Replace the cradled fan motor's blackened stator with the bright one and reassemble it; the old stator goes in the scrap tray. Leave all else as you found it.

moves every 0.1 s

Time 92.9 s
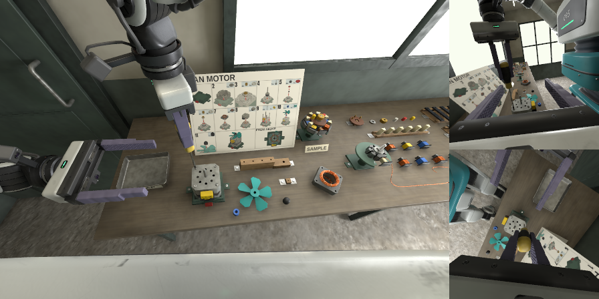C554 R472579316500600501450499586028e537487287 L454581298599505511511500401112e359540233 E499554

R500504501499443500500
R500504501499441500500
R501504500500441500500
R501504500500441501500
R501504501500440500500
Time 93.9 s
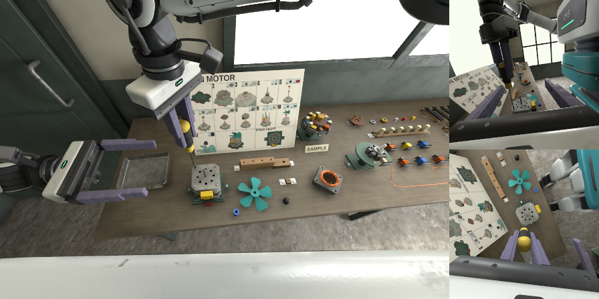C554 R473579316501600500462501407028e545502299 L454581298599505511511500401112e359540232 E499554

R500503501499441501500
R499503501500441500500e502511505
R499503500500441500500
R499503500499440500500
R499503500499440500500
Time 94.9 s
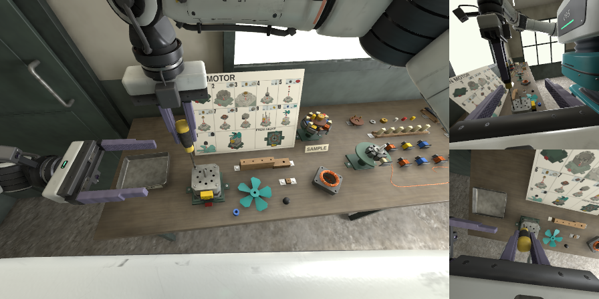C554 R472579316500600501596499527028e546514303 L454581298599505511511500401112e359540232 E499554

R500503499499441500500
R500503500499445500500
R500503500499465500500
hold
hold
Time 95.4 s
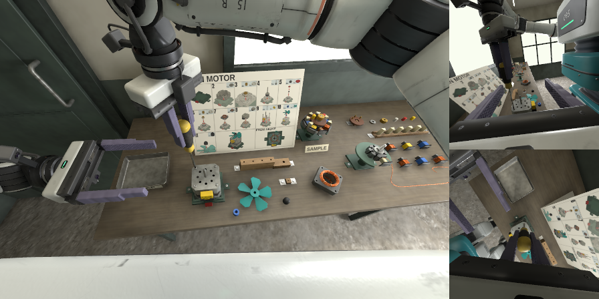C554 R472579316500600500552500586028e546517304 L454581298599505511511500401112e359540232 E499554

hold
R500500500500504500500
R500497500500512500500
R500497500500531500500
R500498500500550500500
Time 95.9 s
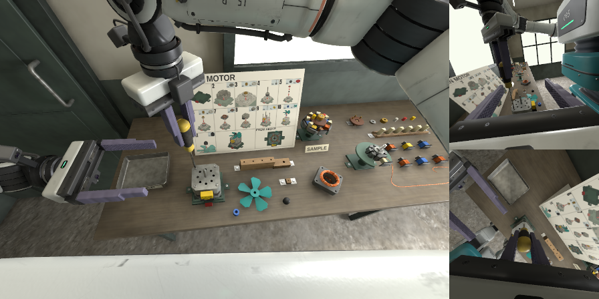C554 R472579316500600500564499577028e546516304 L454581298599505511511500401112e359540232 E499554

R500499500500557501500
R500499500500558501500e501489497
R501500500500559500500
R500499500500559500500
R500499500500559500500
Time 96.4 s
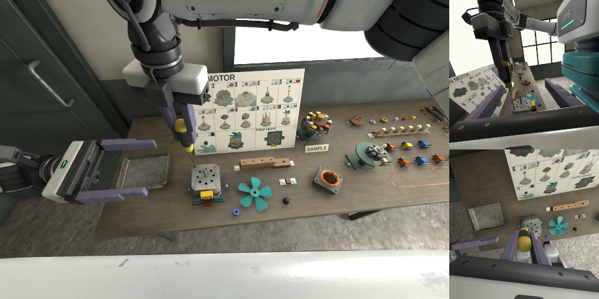C554 R472579316500600500598500479028e546511302 L454581298599505511511500401112e359540232 E499554

R501500500500559501500
R501500500500558501500e501488496
R500500500500558500500
R500499500500559500500
R500500500500559500500
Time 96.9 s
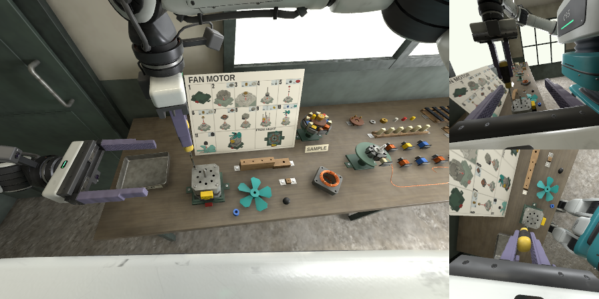C554 R472579316500600500513500401028e546505300 L454581298599505511511500401112e359540232 E499554

R500500499500559500500
R500500499500559500500e497485492
R500500499500558500500
R500499500500558500500
R500499500500559500500
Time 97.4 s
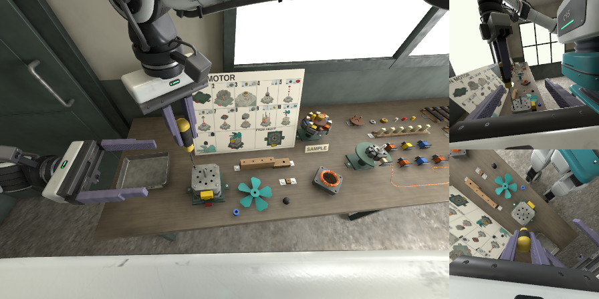C554 R473579316500600500416500445028e544498296 L454581298599505511511500401112e359540232 E499554

R499500500501559500500
R500500499500558500500e492483488
R500500499500556500500
R500502500500547500500
R500506500500530500500
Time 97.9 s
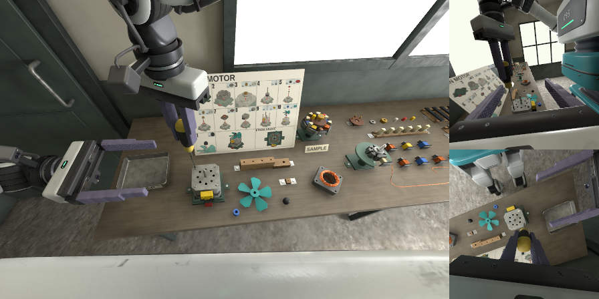C554 R472579315500600500411500545028e540491291 L454581298599505511511500401112e359540232 E499554

R500504500500493500500
R500503500500459500500
R500503501500445500500
R500503501500442500500
R500503501500442500500
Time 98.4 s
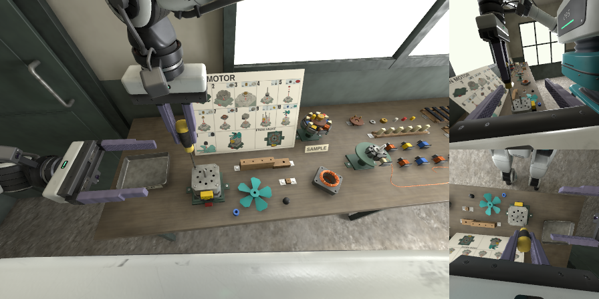C554 R472580315501600500401501484028e542495294 L454581298599505511511500401112e359540233 E499554

R500503501499442501500
R501503501499441501500
R500503501500441501500e506513508
R500503501500441501500
R499503501499441500500
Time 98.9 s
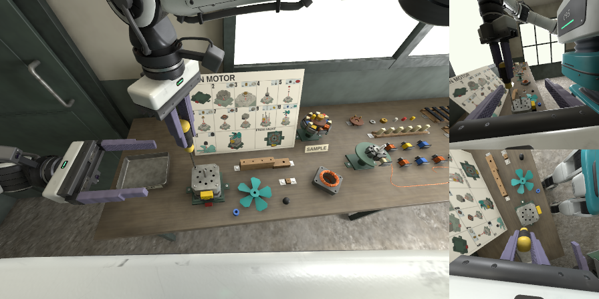C554 R473580316501600501468501405028e545503299 L454581298599505511511500401112e359540233 E499554

R499503501499442500500
R499503501499442501500
R500503500499441501500
R499503500499441501500e503510504
R499503500499442501500
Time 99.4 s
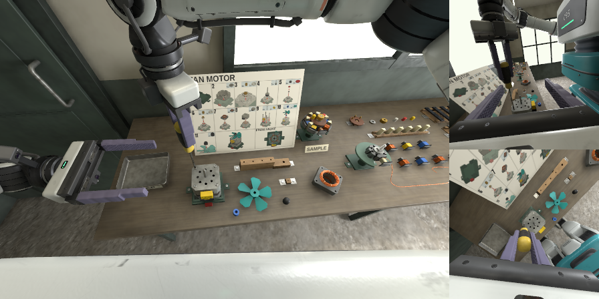C554 R472579316501600501570500428028e546509302 L454581298599505511511500401112e359540232 E499554

R499503500499442501500
R499503500499441501500
R499503500499441500500
R499503499499442500500
R499503499499442501500
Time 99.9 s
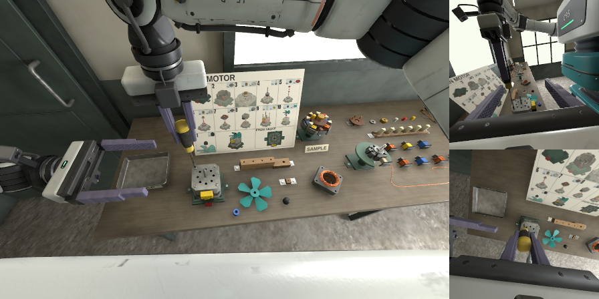C554 R472579316501600501596499528028e546514303 L454581298599505511511500401112e359540232 E499554

R500503499499441501500
R500503499499445500500e500507502
R500503500499466500500
R500503500499487500500
hold
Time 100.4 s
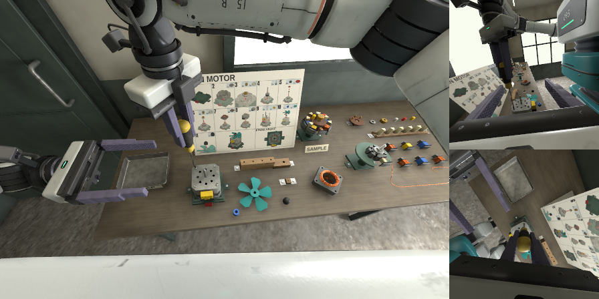C554 R472579316500600500552499585028e546517304 L454581298599505511511500401112e359540232 E499554

hold
R500500500500504500500
R500497500500512500500
R500497500500531501500
R500498500500549501500
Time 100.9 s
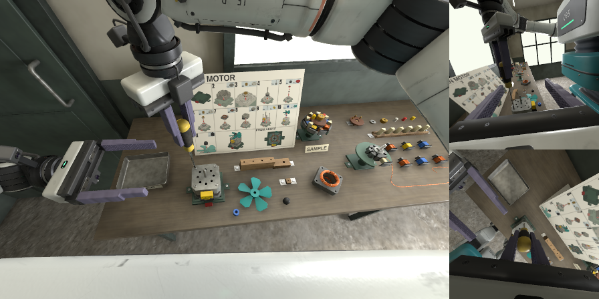C554 R472579316500600501571500571028e546516304 L454581298599505511511500401112e359540232 E499554

R501499501499557500500
R501499501499559500500e500489497
R500500500500559500500
R500500500501558500500
R501500500500558500500
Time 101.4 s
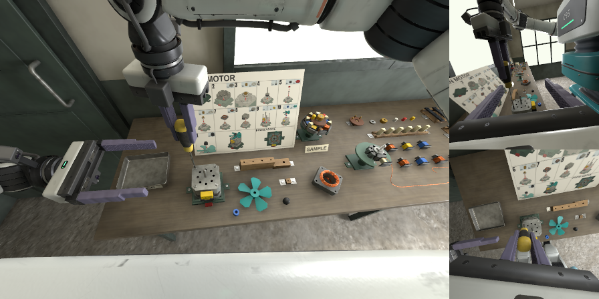C554 R472579316500600500595500468028e546511302 L454581298599505511511500401112e359540232 E499554

R501500500500559500500
R500499500500559500500
R500500499500559501500e499487495
R500500500500559501500
R501500500500558500500
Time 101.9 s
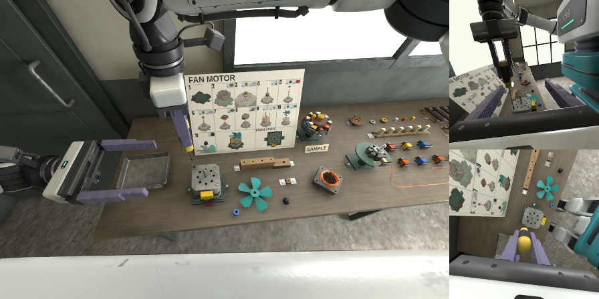C554 R473579316500600500512500401028e546505300 L454581298599505511511500401112e359540233 E499554

R500500500500558500500
R500500499500559500500
R500499499500559500500e495484491
R499499499500558500500
R499499500500558500500
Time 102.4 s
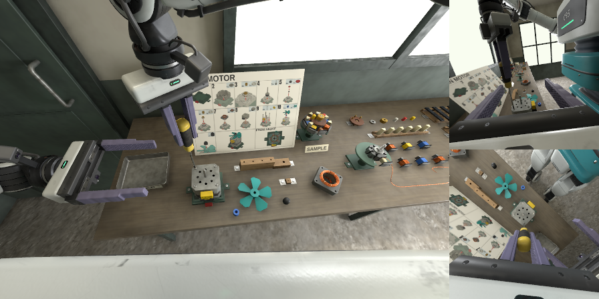C554 R472579316500600500416500445028e544498296 L454581298599505511511500401112e359540232 E499554

R500500500500559500500
R500500500500559500500
R500500499500557500500
R500503500500546500500
R500505500500529499500
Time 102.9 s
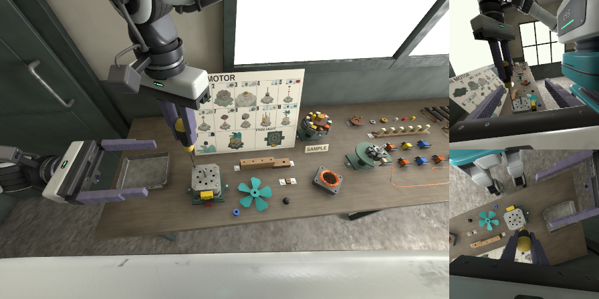C554 R472579316500600500411500545028e541491291 L454581298599505511511500401112e359540232 E499554

R499504500500494500500e498501500
R500503500500460500500e505508507
R500503500500445500500
R501503501499442500500
R501503501499441501500
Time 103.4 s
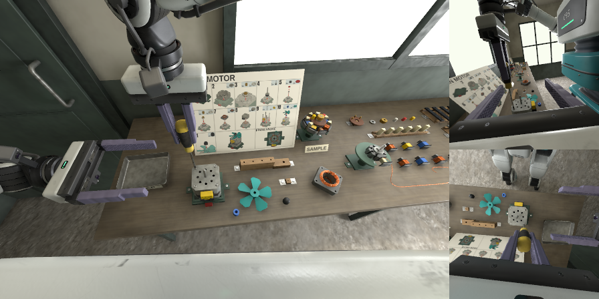C554 R472579315501600500400501496028e542495294 L454581298599505511511500401112e359540233 E499554

R501503501500441501500
R500503501500441501500
R499503501500442500500e504513507
R499503501500442500500
R500503501499441501500
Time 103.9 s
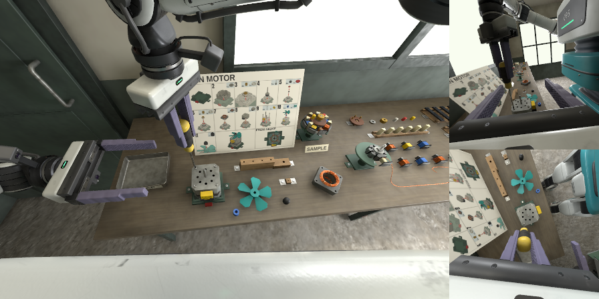C554 R472579316501600501458501409028e544502299 L454581298599505511511500401112e359540232 E499554

R500503501499441501500
R499503501499442501500
R499503500500442500500
R499503500500441501500e502511505
R499503501499441501500
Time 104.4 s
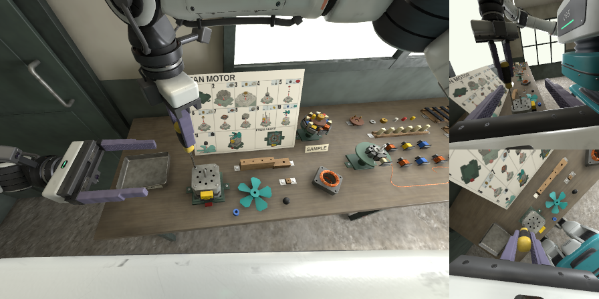C554 R473579316501600501569500428028e546509302 L454581298599505511511500401112e359540232 E499554

R499503501499441500500
R499503500499442500500
R499503500499442501500
R499503500499441501500e502509503
R499503499499441500500
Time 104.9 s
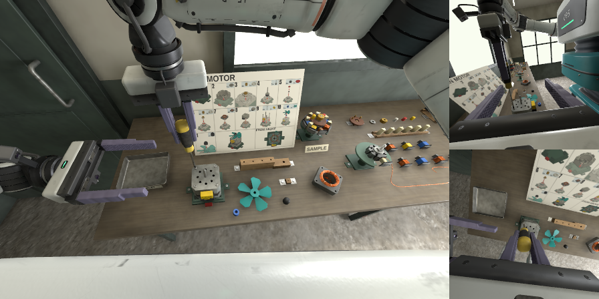C554 R472579316500600500596500529028e546514303 L454581298599505511511500401112e359540232 E499554

R499503499500442500500
R500503499499446500500
R500503500499465501500
hold
hold
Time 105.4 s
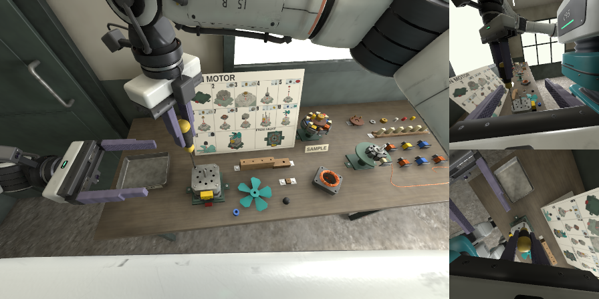C554 R472579316500600501552499585028e546517304 L454581298599505511511500401112e359540232 E499554

hold
R500500500499504500500
R500497500499512500500
R500497500500530501500
R500498500500549501500
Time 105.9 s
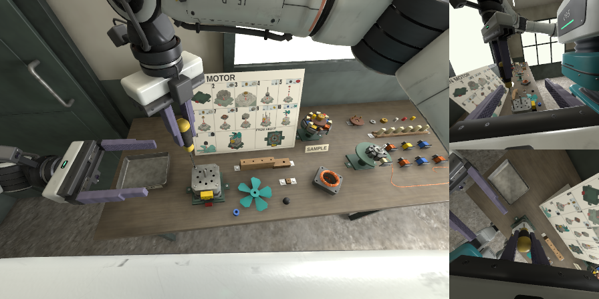C554 R472578316500600500571500571028e546516304 L454581298599505511511500401112e359540232 E499554

R501499501500557500500e500490497
R500499501500558500500
R500500500500559500500
R500500500500559500500
R501500500500559500500
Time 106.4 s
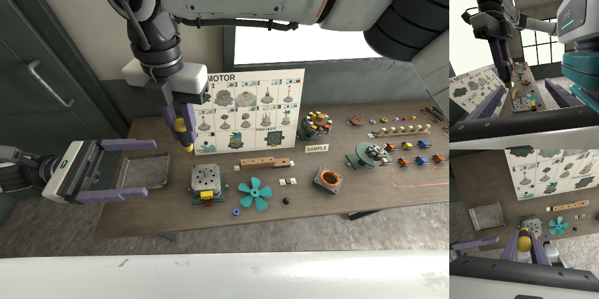C554 R472578316501600500595500468028e546511302 L454581298599505511511500401112e359540232 E499554

R501499500500558501500e501487496
R500499499500558501500
R500500500500559500500
R500501500500559500500
R500500500500559500500
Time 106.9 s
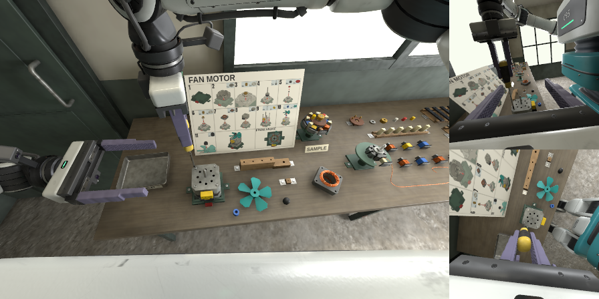C554 R472579316500600500512500401028e546505300 L454581298599505511511500401112e359540232 E499554

R501499499500559500500e498486493
R500499499500558500500
R500500499500558500500
R500500500500559500500
R500499500501559500500e495484490
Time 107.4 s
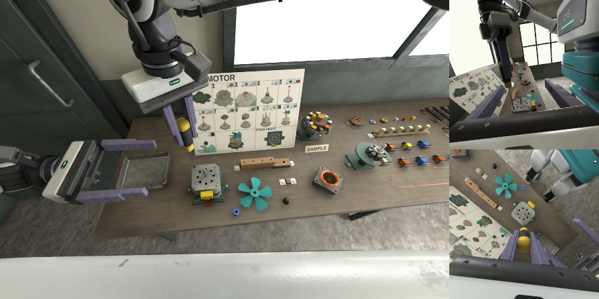C554 R473578316500600500423500437028e544498296 L454581298599505511511500401112e359540232 E499554

R500499500501559500500
R499500499500558500500
R499501500500556500500
R500503501500546500500e492489490
R500505500500530500500
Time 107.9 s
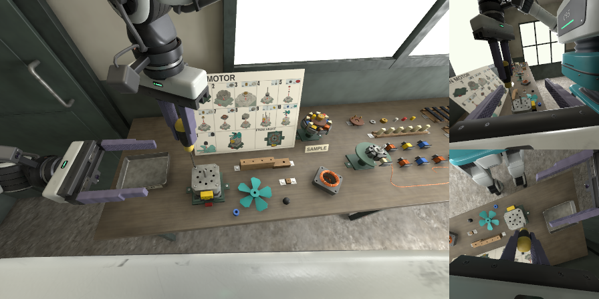C554 R472579315500600500408500538028e540491291 L454581298599505511511500401112e359540232 E499554

R500504500500494500500
R500503500500459500500
R501503500500445500500
R501503500500442501500
R500503501500441500500
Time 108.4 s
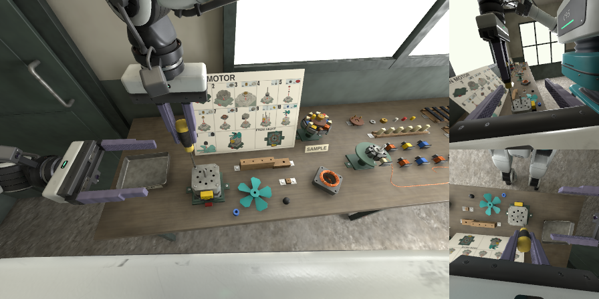C554 R472579315500600501401500485028e543495294 L454581298599505511511500401112e359540233 E499554

R500503501499441500500
R500503501499442501500e506513509
R500503501500442501500
R500503501500441501500
R500503501500441501500
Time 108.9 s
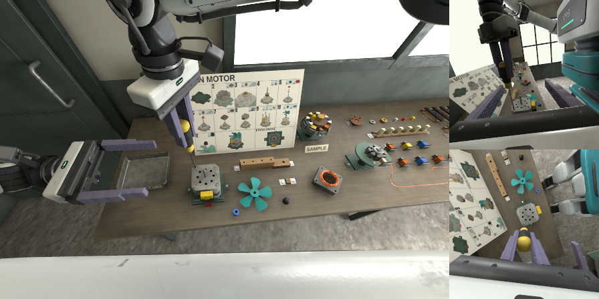C554 R473579316501600501468501405028e545502299 L454581298599505511511500401112e359540233 E499554

R499503501499441501500
R499503501499441500500
R499503500500442500500
R499503500500442501500e503512505
R499503501499441501500
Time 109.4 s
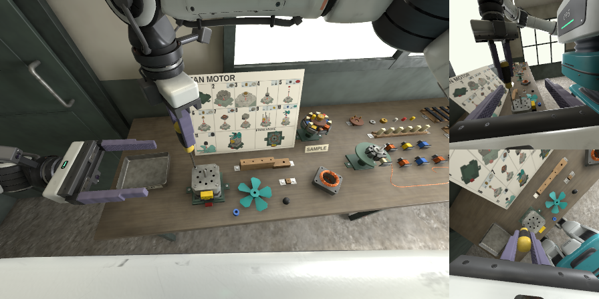C554 R472579316501600501569500428028e546509302 L454581298599505511511500401112e359540233 E499554

R499503501499441501500
R499503500499441500500
R499503499500441500500e501509503
R499503499499442501500
R499503500499442501500
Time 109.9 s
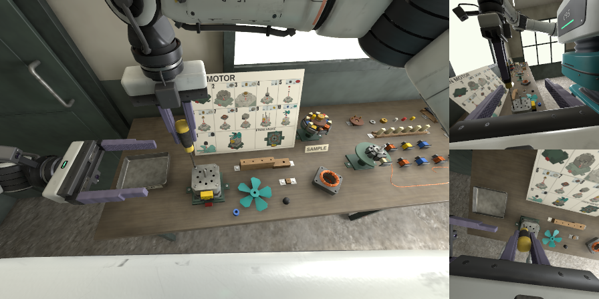C554 R472579316501600501596499528028e546514304 L454581298599505511511500401112e359540233 E499554

R499503500499441500500
R499503499499445500500
R500503500499466501500
R500503500500487501500
hold
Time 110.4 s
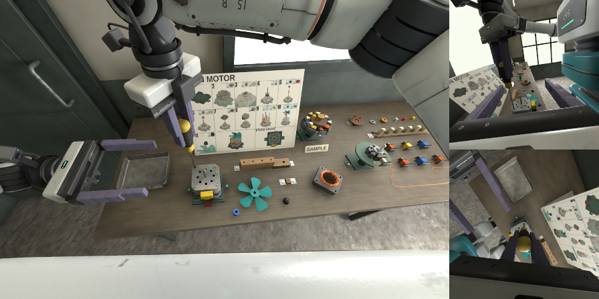C554 R472579316500600501552499585028e546517304 L454581298599505511511500401112e359540233 E499554

hold
R500500500499504500500
R500497500499512500500
R500497500500531501500e501492498
R500498500500549501500
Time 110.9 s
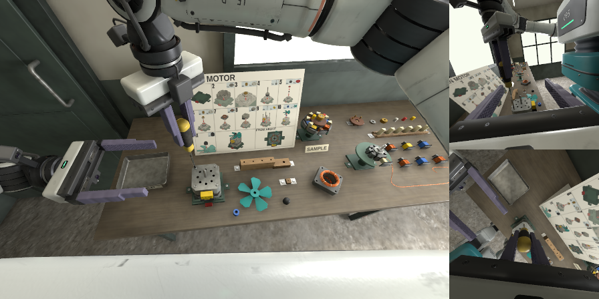C554 R472578316500600500571500570028e546515304 L454581298599505511511500401112e359540232 E499554

R501499500500557500500
R501499501500558500500
R500500500500559500500
R500500500500559500500e500488496
R501500500500558500500
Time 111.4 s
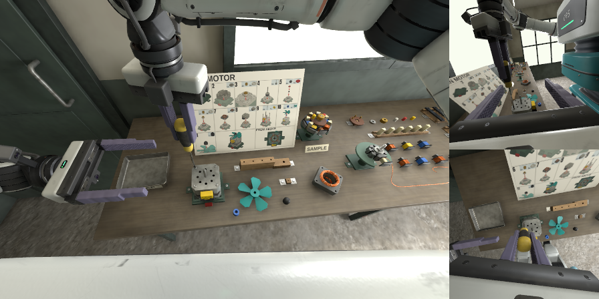C554 R472578316501600500595500468028e546510302 L454581298599505511511500401112e359540232 E499554

R501499500500558501500
R500500500500559501500
R500500500500559500500
R500500499500559500500
R500499499500559500500e498485493
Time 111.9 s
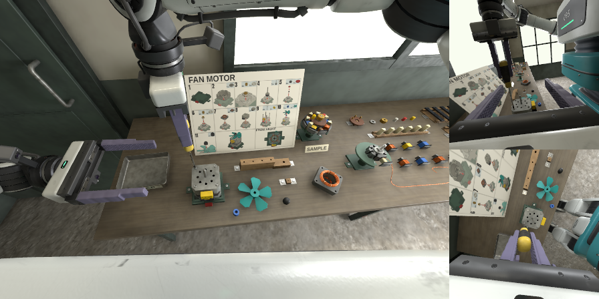C554 R472578316500600500512500401028e546505300 L454581298599505511511500401112e359540232 E499554

R501500499500558500500
R500499500500558500500
R499500500500559500500
R500500500500559500500
R500499499500559500500
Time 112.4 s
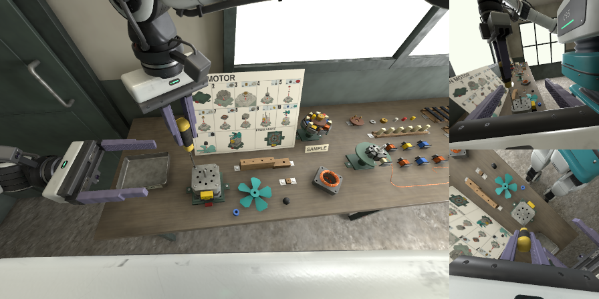C554 R473578316500600500416500446028e544498296 L454581298599505511511500401112e359540232 E499554

R500499499500559500500e493484489
R500500500500558500500
R499500500500556500500
R500503500500546500500
R500506500500529500500
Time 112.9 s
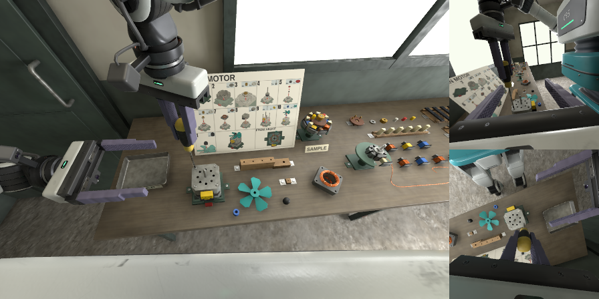C554 R472579316500600500411500545028e541491291 L454581298599505511511500401112e359540232 E499554

R500504500500494500500
R500503500500460500500
R500503500500445500500
R500503500500442500500
R500503501500441500500e507514510
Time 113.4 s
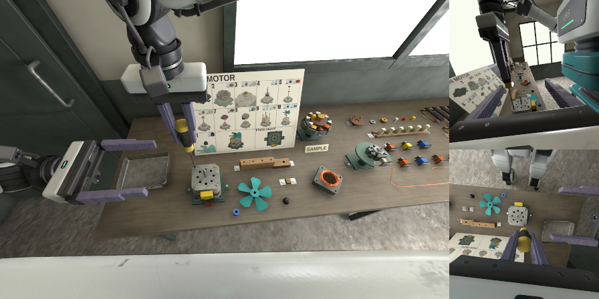C554 R472579315501600501401501484028e542495294 L454581298599505511511500401112e359540232 E499554

R501503501499441500500
R501503501499442501500
R500503501500442501500
R500503501500441500500
R499503501500441500500e503512506
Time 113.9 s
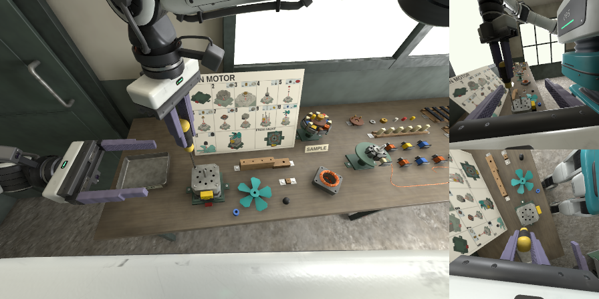C554 R473579316501600501468501405028e545503299 L454581298599505511511500401112e359540233 E499554

R500503501499442501500
R500503501499442501500
R499503501499441501500
R499503500499441500500
R499503500500442500500
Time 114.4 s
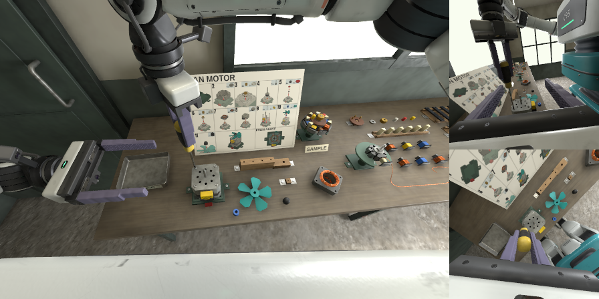C554 R473579316501600500561500421028e546509302 L454581298599505511511500401112e359540232 E499554

R499503500499442501500e502510504
R499503500499441501500
R499503500499441500500
R499503499499441500500
R499503499499442500500
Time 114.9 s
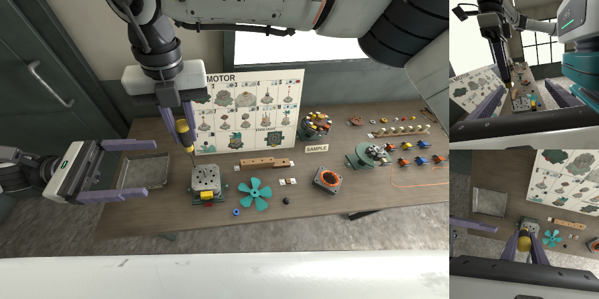C554 R472579316501600501596499529028e546514303 L454581298599505511511500401112e359540232 E499554

R500503499499442500500
R500503499499445500500
R500503500499465500500
hold
hold
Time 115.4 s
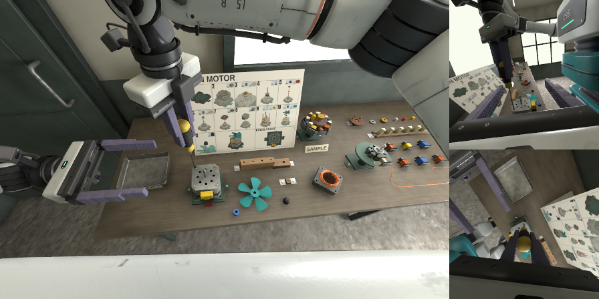C554 R472579316501600501552499585028e546517304 L454581298599505511511500401112e359540233 E499554

hold
R500500500499504501500
R500497500499512501500
R500497500500530500500e501493498
R500498499500548500500
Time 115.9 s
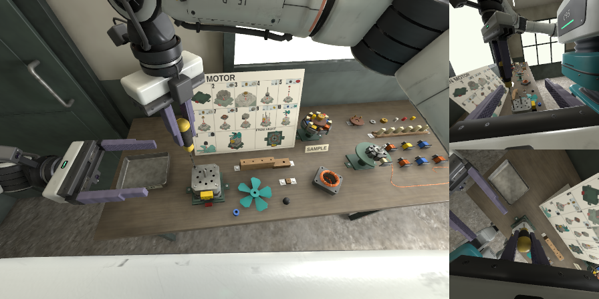C554 R472578316500600500571500571028e546516304 L454581298599505511511500401112e359540232 E499554

R500499500500557500500
R501499501500559501500e502489497
R501500500500559501500
R500500500500559500500
R500500500500558500500
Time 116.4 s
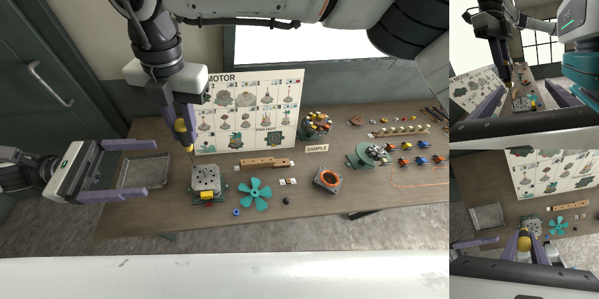C554 R472578316500600500595500468028e546511302 L454581298599505511511500401112e359540232 E499554

R500499500500558500500
R501499500500559500500
R501500500500559500500e500487495
R500500500500559501500
R500500500500559501500
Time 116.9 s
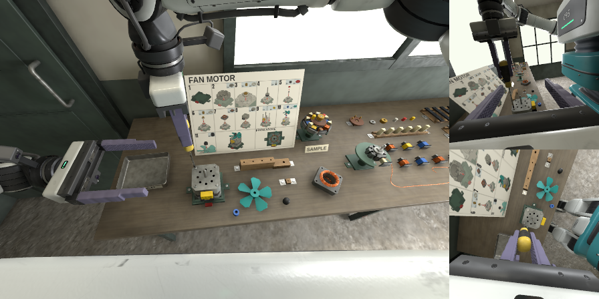C554 R472578316500600500512500401028e546505300 L454581298599505511511500401112e359540232 E499554

R500500499500558500500
R500499499500558500500e495484491
R500500500500559500500
R500500500500559500500
R500499500500558500500
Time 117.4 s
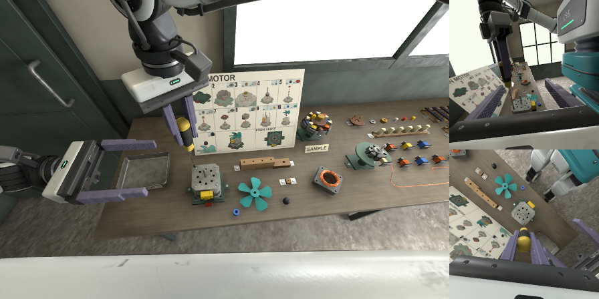C554 R473578316500600500423500437028e544497296 L454581298599505511511500401112e359540232 E499554

R500499499500558500500
R499500499500559500500
R499501500500557499500
R500503501500546500500e491488490
R500505500500529500500
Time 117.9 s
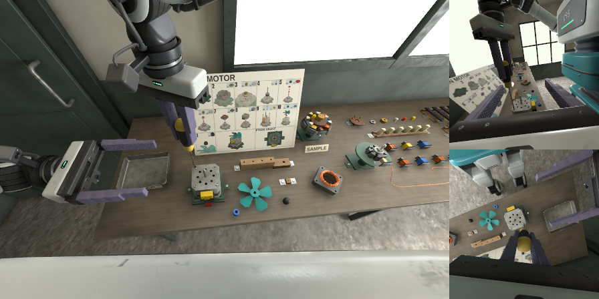C554 R472579315500600500408500539028e540490291 L454581298599505511511500401112e359540232 E499554

R500504500500494500500
R500503500500460500500
R501503500500445500500
R501503500500442500500
R501503501500441500500
